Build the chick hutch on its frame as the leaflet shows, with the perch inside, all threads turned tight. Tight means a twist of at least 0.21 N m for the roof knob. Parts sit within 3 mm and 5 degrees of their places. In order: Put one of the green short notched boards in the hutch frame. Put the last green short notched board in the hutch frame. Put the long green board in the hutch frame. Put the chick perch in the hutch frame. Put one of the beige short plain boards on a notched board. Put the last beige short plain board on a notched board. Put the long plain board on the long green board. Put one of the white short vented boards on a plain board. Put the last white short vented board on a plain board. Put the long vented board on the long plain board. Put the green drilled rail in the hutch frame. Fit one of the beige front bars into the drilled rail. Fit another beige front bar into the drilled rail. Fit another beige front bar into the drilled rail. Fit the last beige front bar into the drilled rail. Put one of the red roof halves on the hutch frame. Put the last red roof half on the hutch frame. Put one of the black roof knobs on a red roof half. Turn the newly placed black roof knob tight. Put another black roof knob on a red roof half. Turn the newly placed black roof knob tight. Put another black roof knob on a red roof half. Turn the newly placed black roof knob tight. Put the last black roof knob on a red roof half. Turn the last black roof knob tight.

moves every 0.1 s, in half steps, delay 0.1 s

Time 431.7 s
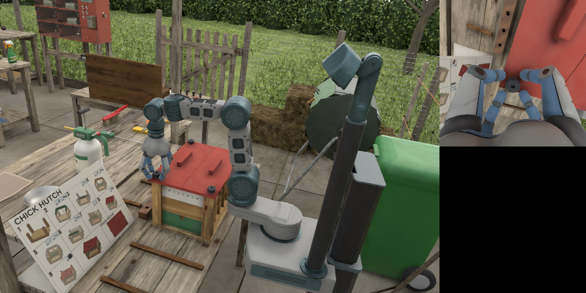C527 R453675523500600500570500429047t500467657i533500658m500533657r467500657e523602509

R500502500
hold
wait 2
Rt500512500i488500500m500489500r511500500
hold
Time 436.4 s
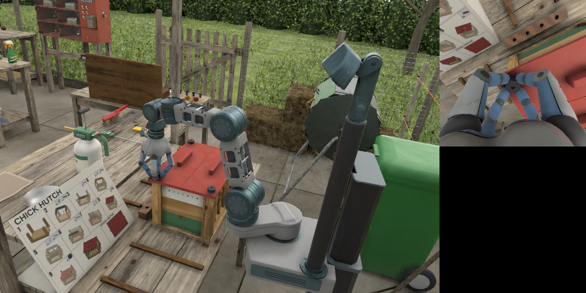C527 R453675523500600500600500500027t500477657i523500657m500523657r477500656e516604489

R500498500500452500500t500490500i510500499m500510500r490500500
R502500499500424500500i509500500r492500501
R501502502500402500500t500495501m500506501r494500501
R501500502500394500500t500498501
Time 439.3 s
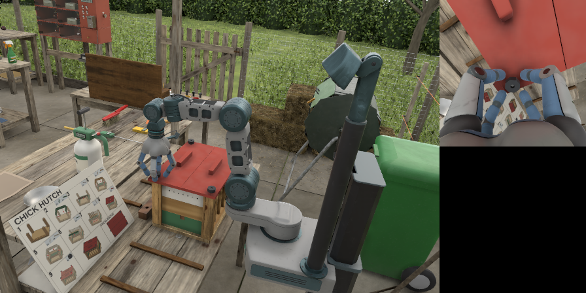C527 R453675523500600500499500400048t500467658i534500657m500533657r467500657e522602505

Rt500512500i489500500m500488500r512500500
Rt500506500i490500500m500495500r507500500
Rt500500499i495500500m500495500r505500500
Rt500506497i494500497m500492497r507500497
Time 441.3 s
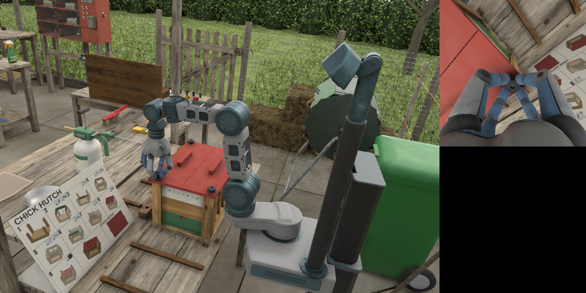C527 R453675523500600500407500537023t500479657i521500656m500521657r479500657e520602497

R499498498500600500500
R499498498500600500500
R499498498500596500500
R499498498500574500500
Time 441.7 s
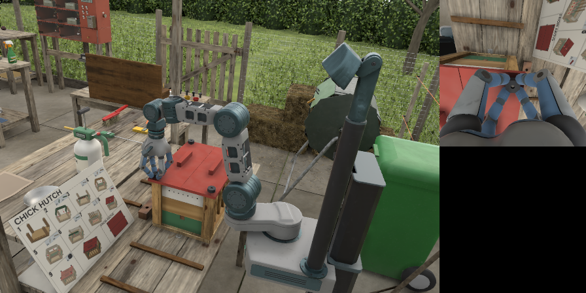C527 R453675523500600500457500590023t500479657i521500656m500521657r479500657e518602494

R499498498500552500500
R499498498500540500500
R499498498500538500500
R499498498500536500500
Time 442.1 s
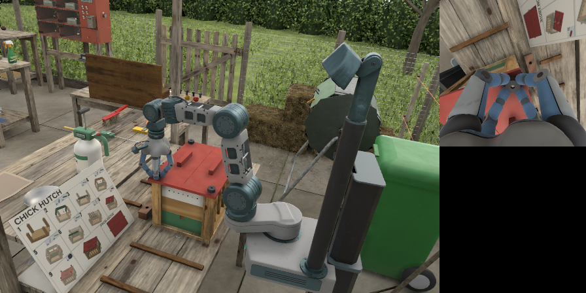C527 R453675523500600500495500600023t500479657i521500656m500521657r479500657e518603493

R499498498500536500500
R499498498500538500500
R499498498500538500500
R499498498500538500500
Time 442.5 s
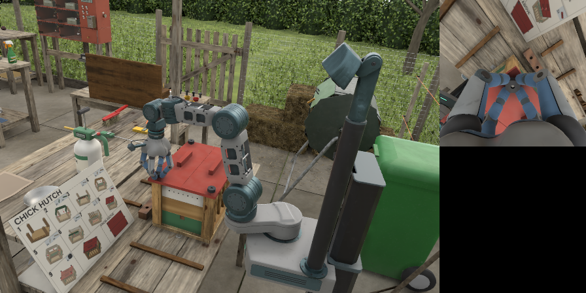C527 R453675523500600500524500597023t500479657i521500656m500521657r479500657e517603492

R499498498500536500500
R499498498500526500500
R499498498500518500500
R499498498500514500500
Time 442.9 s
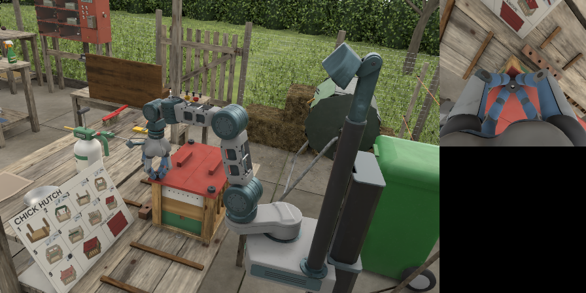C527 R453675523500600500544500590023t500479657i521500656m500521657r479500657e517603491

R499498498500514500500
R500500500500498500500t500525486i465499476m499463474r536499475
hold
hold
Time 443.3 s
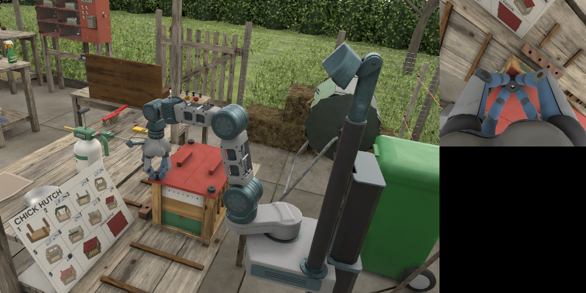C527 R453675523500600500547500588023t500479657i521500656m500521657r479500657e517603491

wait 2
Rt500518491i474499485m499473484r527499484
Rt500505498i492500496m500491496r508500496
Rt500499500i501500500m500501500r499500500
Rt500497500i503500500m500503500r497500500
Rt500495500i505500500m500506500r495500500
R500500500500498500500t500489500i511500500m500511500r489500500
Rt500491500i509500500r491500500
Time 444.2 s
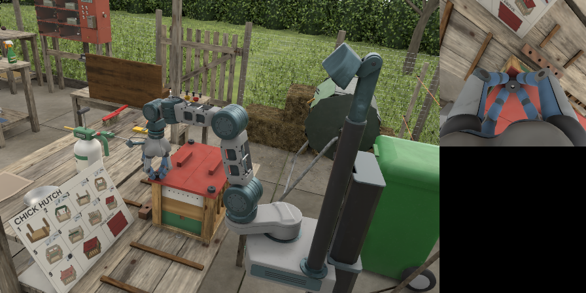C527 R453675523500600500547500588033t500474657i526500657m500526657r474500657e517603491

R500500500500500500500t500495500i505500500m500505500
R500496500t500495500i506500500m500506500r494500500
R500476500501500504500t500489500i512500500m500512500r488500500
R502450499502502508500m500511500
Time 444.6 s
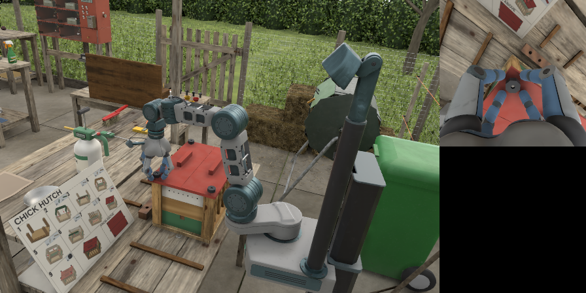C527 R453675523500600500546500589049t500466657i534500657m500534658r466500657e517603491

R502422499506502511500
R502406499506500513500
R502422499506500511500
R501450502502500508500
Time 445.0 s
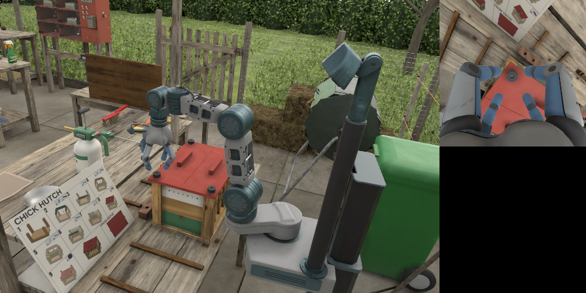C527 R453660523493600504547500588069t500456657i544500657m500544658r456500657e522602489

R498476501
hold
hold
hold
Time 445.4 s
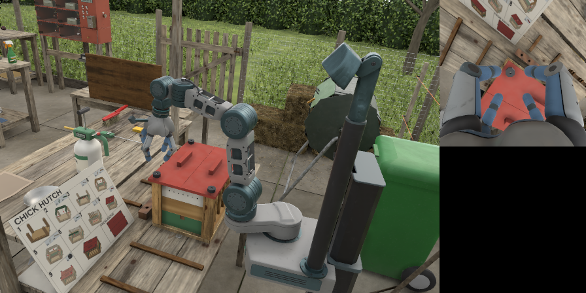C527 R453653523489599505547501588070t500456657i545500657m500545658r455500657e524601490

hold
hold
hold
hold
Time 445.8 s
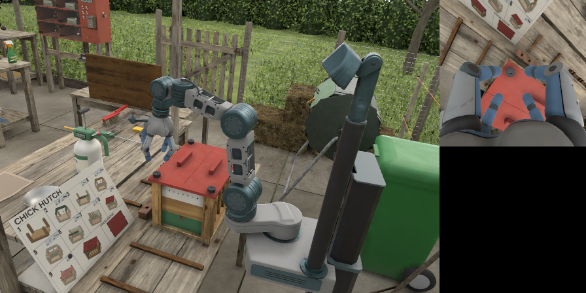C527 R453653523489599505547501588070t500456657i545500657m500545658r455500657e524601490

hold
hold
hold
hold
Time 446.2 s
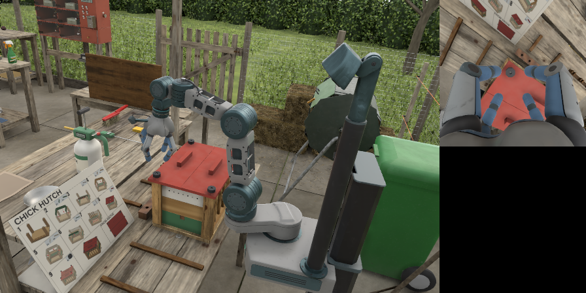C527 R453653523489599505547501588070t500456657i545500657m500545658r455500657e524601490

hold
hold
hold
hold
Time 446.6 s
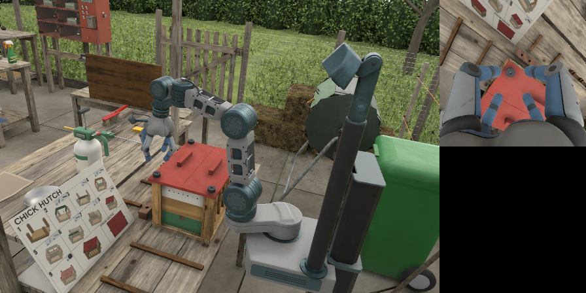C527 R453653523489599505547501588070t500456657i545500657m500545658r455500657e524601490

done
